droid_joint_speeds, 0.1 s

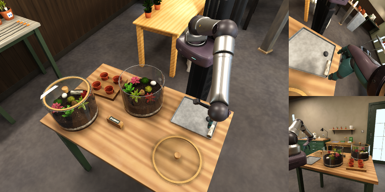R joints -59 66 -18 55 -146 -96 23, 350 432 120, 0 -2 -100, -96 -28 1, 60, tips 15 -4 124, 15 97 126, 6 44 74, -10 40 66, -22 39 60. Torso joints 785. Base. Camera 924 678 930, -36 -55 -75, -81 59 -4

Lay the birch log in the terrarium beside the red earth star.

[-0.10, 0.22, -0.14, -0.10, 0.07, 0.04, -0.32, 0.38, 0.000, 0.000, 0.000, 0.000, 0.000, 0.000, 0.000, 0.000, 0.000, 0.000, 0.000, 0.000, 0.000, 0.000, 0.000, 0.005, 0.000, 0.000, 0.00]
